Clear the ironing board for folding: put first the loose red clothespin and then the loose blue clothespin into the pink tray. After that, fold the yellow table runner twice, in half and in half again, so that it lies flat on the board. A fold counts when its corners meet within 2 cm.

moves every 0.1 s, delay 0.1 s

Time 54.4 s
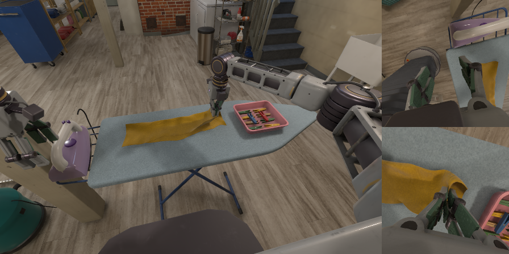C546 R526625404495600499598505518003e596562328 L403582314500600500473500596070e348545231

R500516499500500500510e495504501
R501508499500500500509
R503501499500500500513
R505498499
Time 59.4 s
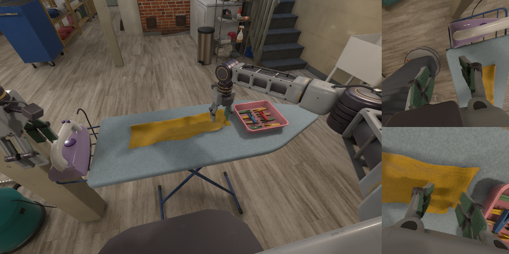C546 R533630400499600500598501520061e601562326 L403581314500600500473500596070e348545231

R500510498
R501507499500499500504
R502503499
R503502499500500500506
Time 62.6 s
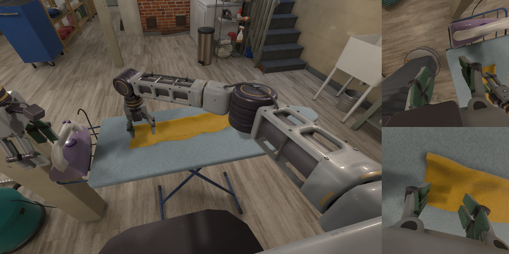C546 R446627375500600500597500524074e538563332 L403582314500600500473500596070e349545231

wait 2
R502498499
hold
R502498500
hold
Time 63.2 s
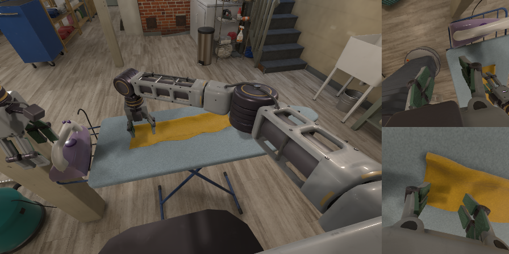C546 R446627375500600500597500524074e538563332 L403582314500600500473500596070e349545231

hold
hold
R501503500
R501508501
R501513502
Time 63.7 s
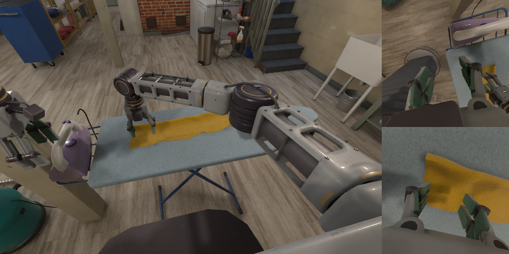C546 R446627375500600500597500524074e538564332 L403582314500600500473500596070e349545231

R501514502
R501513501
R501509500
R501506499
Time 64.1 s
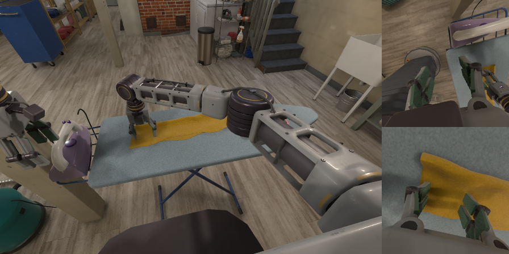C546 R446633376500600500597500524074e536566331 L403582314500600500473500596070e349545231

R501504498
hold
R502501499
hold
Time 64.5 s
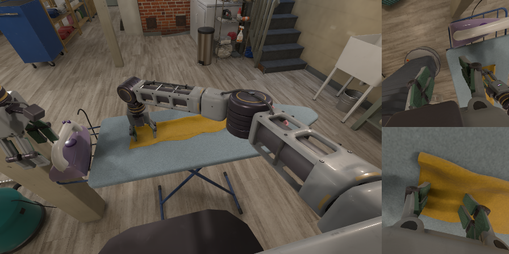C546 R446635376500600500597500524074e536567331 L403582314500600500473500596070e349545231

hold
R501501501
R501501504
R501501509
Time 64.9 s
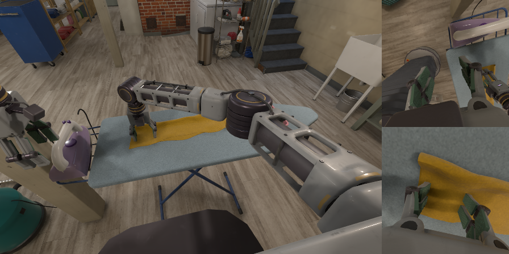C546 R445635377500600500597501525074e535568331 L403582314500600500473500596070e349545231

R501501512
R501501514
R501501513
R502501511
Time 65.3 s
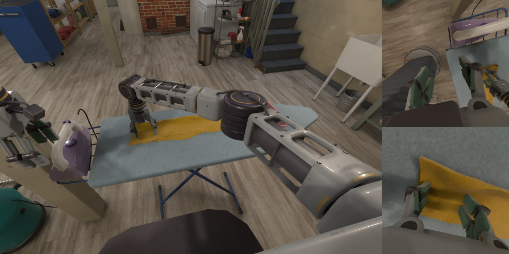C546 R445635382499600500597501525074e532567330 L403582314500600500473500596070e349545231

R502499508
R502493505
R501485501501501499503
R496480495
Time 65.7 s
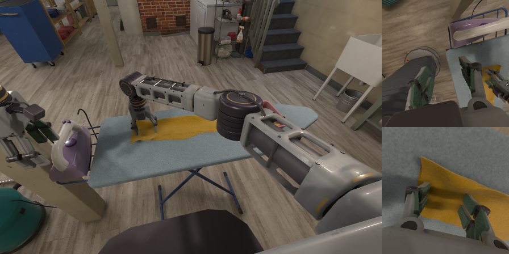C546 R445634385500600500597500524074e529567329 L403582314500600500473500596070e349545231

R492479490500501498507
R487481486500501497500e480488493
R484484484501501497500 Le501499503
R487488487
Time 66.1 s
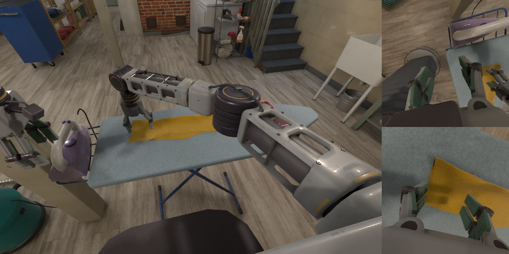C546 R440626381503600500597497523082e526562328 L403581314500600500473500596070e349544231

R491490490501500499500
R497495495500500499500
R500497498500500500503
hold
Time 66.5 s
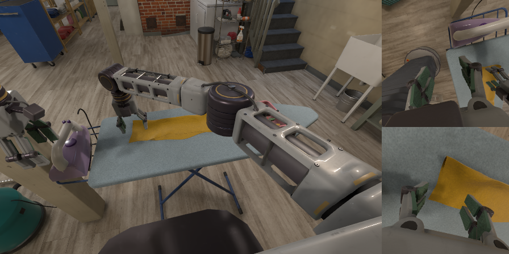C546 R437624378505600501597495523082e522560327 L403582314500600500473500596070e349544231

R502499498500500500500
hold
R502499498500500500503
R502498499500500500503
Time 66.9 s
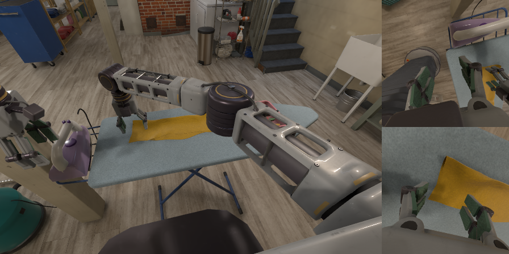C546 R437624378505600501597495523083e522560327 L403582314500600500473500596070e349544231

R502498499
hold
hold
R501504501500502500493
R500510504500503500484
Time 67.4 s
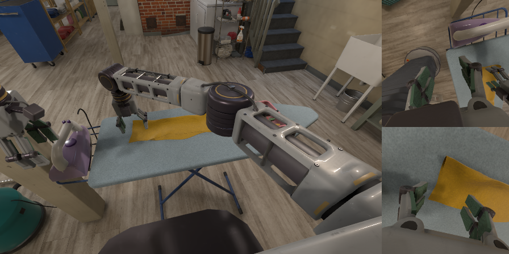C546 R437624378505600501597495523085e522560326 L403582314500600500473500596070e349544231

R500517506500504500500
R500520506501505501500
R501519503
R502513501500502500500
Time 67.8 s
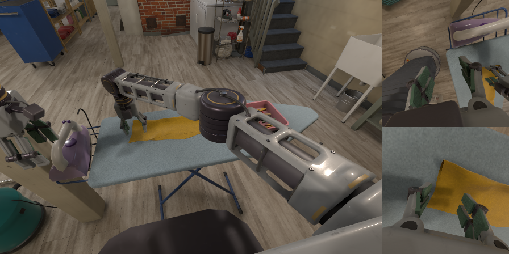C546 R436632381505600501599495516069e517564323 L403582314500600500473500596070e349544231

R501508499
R501505498
R503502498
hold
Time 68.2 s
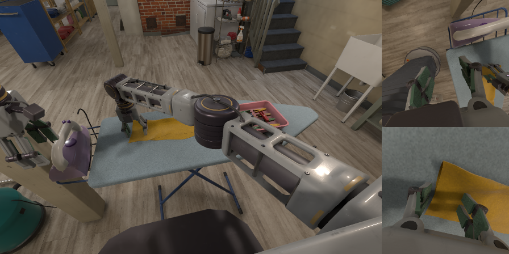C546 R435635382505600500599495515069e514565322 L403582314500600500473500596070e349544231

hold
hold
R505501498500500499491
R507501499500500499484
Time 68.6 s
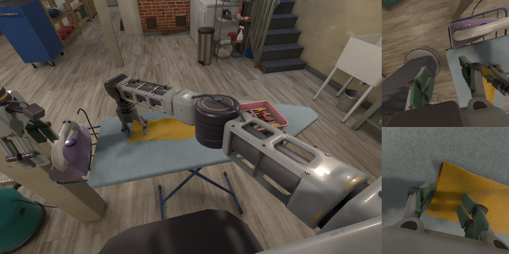C546 R435635382504600500599496515069e515565322 L403582314500600500473500596070e349544231

R508500499500500498500
R511501500500500497490
R511501500500500497490
R512502500500501497490
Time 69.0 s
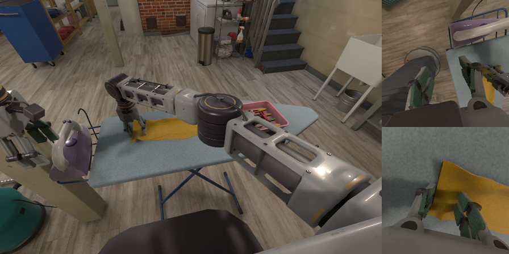C545 R436634382504600501599496516049e517565323 L403582314500600500473500596070e349544231

R511502499500501497500
R510502499500501497497
R509502500
hold
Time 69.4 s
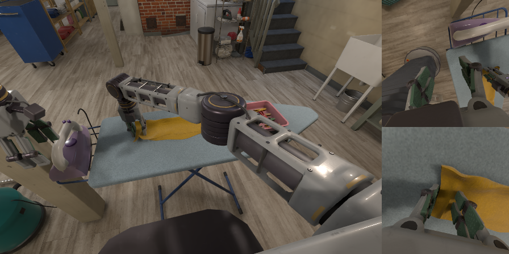C546 R438634382506600502599494516038e519565324 L403582314500600500473500596070e349544231

hold
R506502499
hold
R506502499500501498490
R508502499500501497490
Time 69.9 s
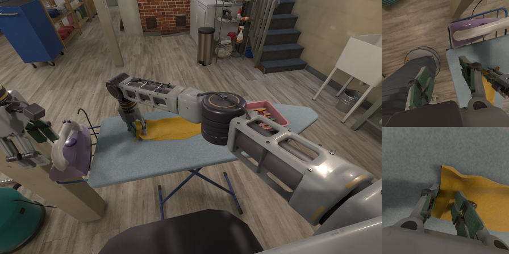C546 R439634382506600502599494516038e519565324 L403582314500600500473500596070e349544231

R509502500500500497490
R510502500500500497493
R510502500500501497490
R509502499499501498490
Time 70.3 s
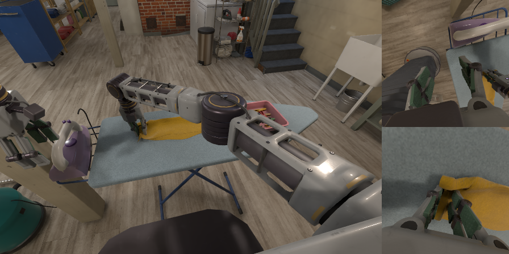C545 R440634383509600502598491516020e519565324 L403582314500600500473500596070e349544231

R508502498499500499490
R508502498
R508503499500501499492
R508503499500501500495
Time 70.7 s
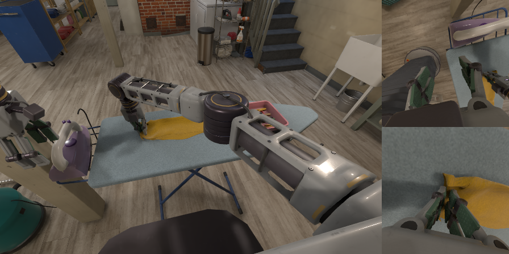C546 R442634383510599502598490516008e520565325 L403582314500600500473500596070e349544231

R507503499
R505503498
R504501498
R504497498
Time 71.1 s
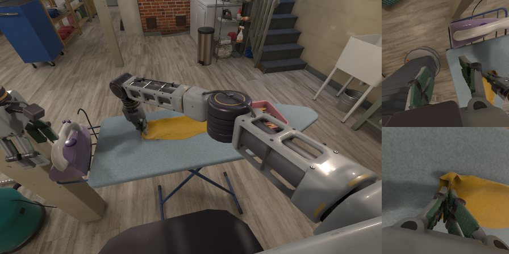C546 R444634383510600502598490515003e522565326 L403582314500600500473500596070e349544231

R504491499499500501490
R504482499
R503476499500500502500
R501474498500500503500e503488504
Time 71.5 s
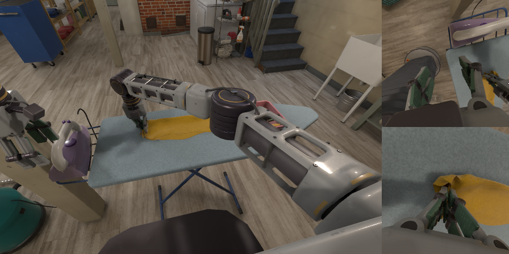C546 R444630383509600501598491515003e524564327 L403582314500600500473500596070e349544231

R502475499499500503500
R502480499
R502486499500500501500
R502493499500500501500
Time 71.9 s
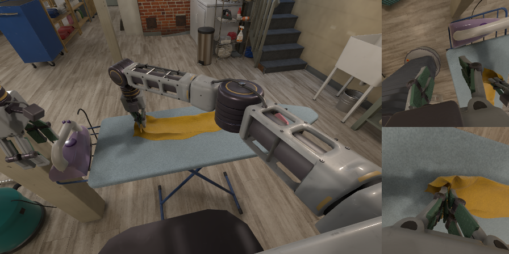C546 R444621383505600501599494515003e528559329 L403582314500600500473500596070e349544231

hold
R501498498
R501498498
hold
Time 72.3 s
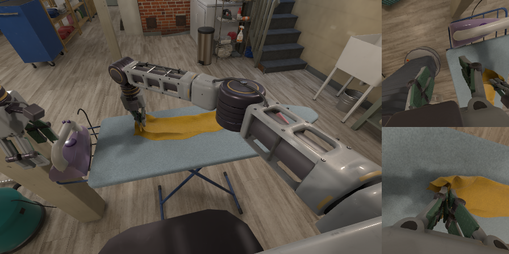C546 R444620383505600501599495515003e528559330 L403582314500600500473500596070e349544231

hold
R502502499
R502506499
R501511500
R501514500
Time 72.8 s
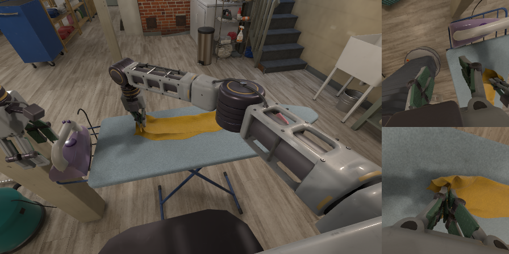C546 R444622383505600500599495515003e528560329 L403582314500600500473500596070e349544231

R501515500
R501514500
R502513499
R502511499
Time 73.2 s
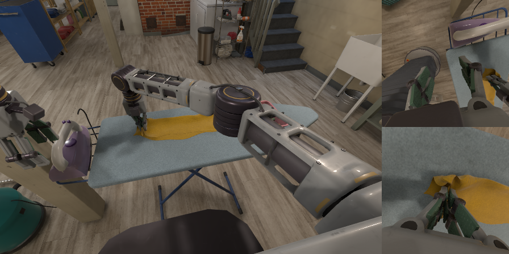C546 R444628383505600500599495515003e527563328 L403582314500600500473500596070e349544231

R502508499
R502505498
hold
hold
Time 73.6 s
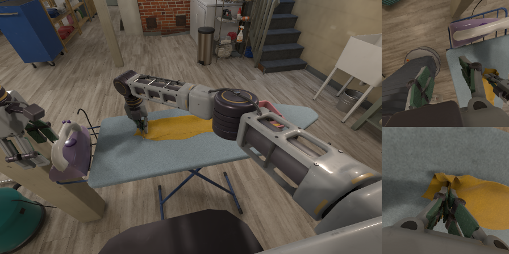C546 R444633383505600501599495515003e526565328 L403582314500600500473500596070e349544231

R501498499
hold
hold
hold
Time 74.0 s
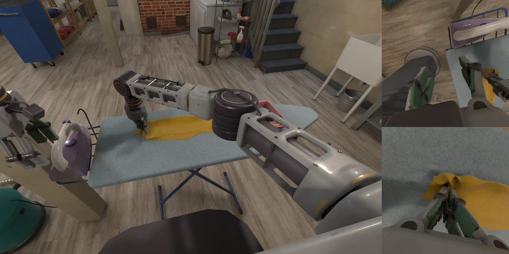C546 R444633383505600501599495515003e526565328 L403582314500600500473500596070e349544231

R501498499500500500510
R501498499500500499513
R499498498
R498497498501500498521
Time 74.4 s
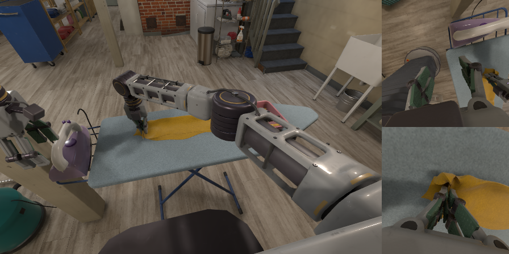C546 R444633383506600500599494515006e524565327 L403582314500600500473500596070e349544231

R496497498501500497500
R495499498501500497508
R497502498
R500504498500500499500
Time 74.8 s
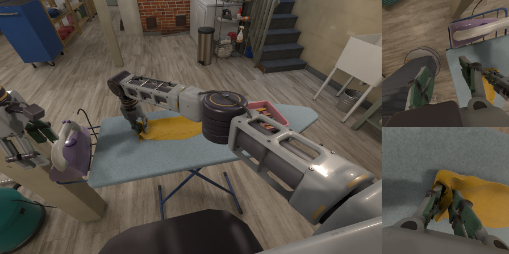C546 R441633383510600501598490515026e519564324 L403582314500600500473500596070e349544231

R501503497500499499500
R501501496500498500505
R501502493500497500500
R501502491500496500504
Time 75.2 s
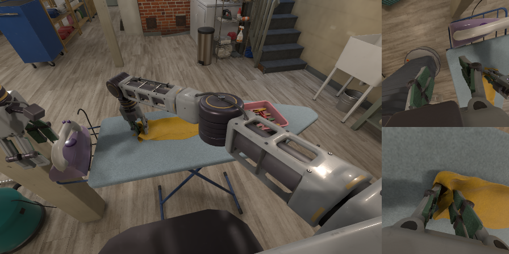C546 R441634383510599502598490517030e517565323 L403582314500600500473500596070e349544231

R501501489500496500500
R501501488500495500504
R501501488499495500500e503499501
R501501489499495500503
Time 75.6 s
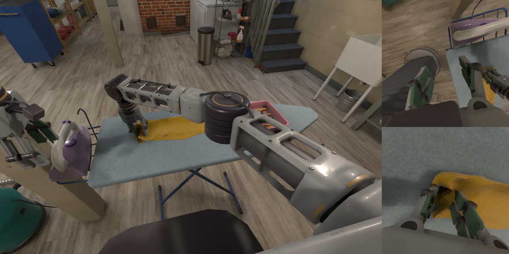C546 R441634380510599503597490523039e521565325 L403582314500600500473500596070e349544231

R501501489499495500500
R501500490499496500500
R501497493
R501492496500499500507
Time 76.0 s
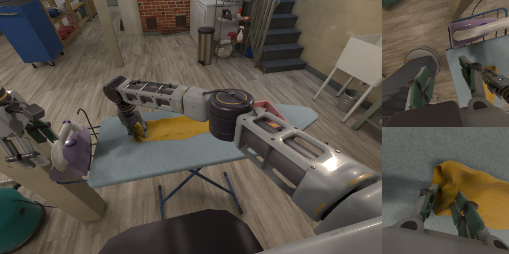C546 R440634377510599503595490528042e524564327 L403582314500600500473500596070e349544231

R501483498500500501500
R501477500499501501515
R499480504499503502500
R498488507499504503516
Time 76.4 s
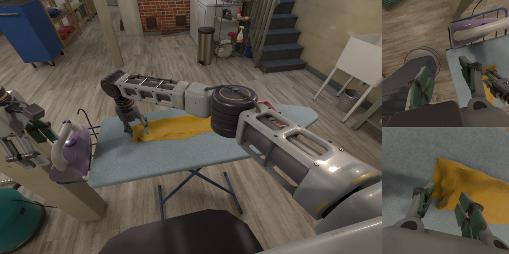C546 R440627376509600502596491527064e525562328 L403582314500600500473500596070e349544231

R497494507499504503500
R497497506500503502500
hold
hold
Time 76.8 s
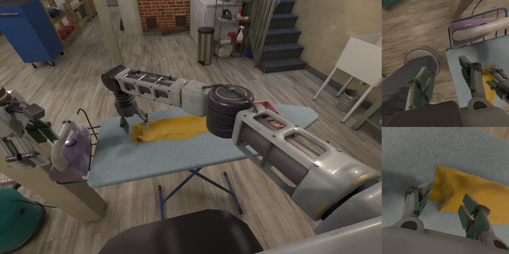C546 R438625380505600501597495522074e522561326 L403582314500600500473500596070e349544231

R502498498500500501500
hold
hold
R503499493500503500494
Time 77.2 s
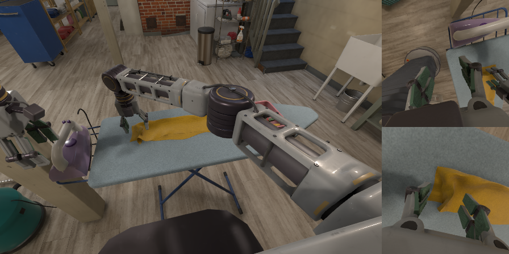C546 R438625380504600501597495522074e522561327 L403582314500600500473500596070e349544231

R504498486500506501481
R506498477500509502500
R507498472500511502468e522501509
R508498469500512502500
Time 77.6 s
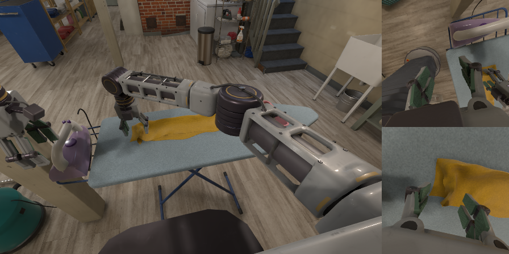C546 R440625373503600501599497513073e528562329 L403582314500600500473500596070e349544231

R507499471500512502467
R505504476499509502500
R503509485499506501500
R502513493
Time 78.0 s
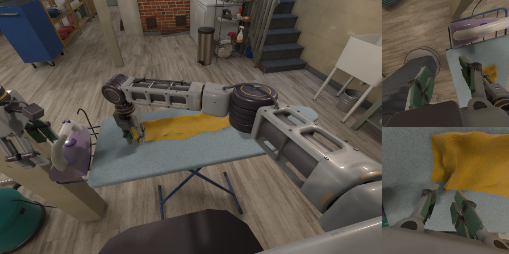C546 R442627362500600501600500498037e538563332 L403581314500600500473500596070e349544231

R501515497
R501513499
R501509499500500500489
R502505499
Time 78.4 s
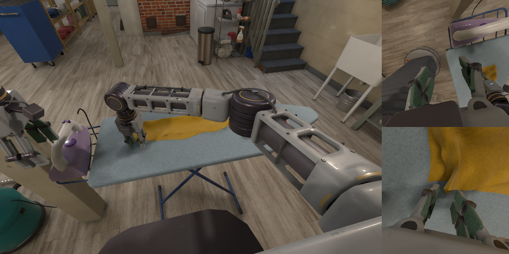C546 R442633362500600500600500496037e538567332 L403582314500600500473500596070e349544231

hold
hold
hold
R501499499500500500490
hold
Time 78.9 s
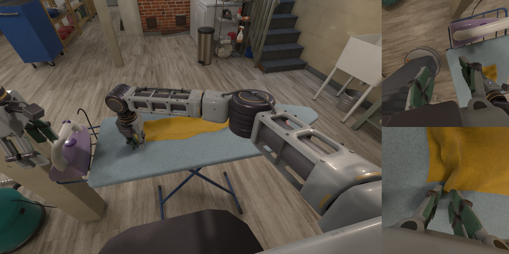C546 R442634362500600500600500496023e538567332 L403582314500600500473500596070e349544231

R501499499
hold
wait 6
R501500499500500501492
hold
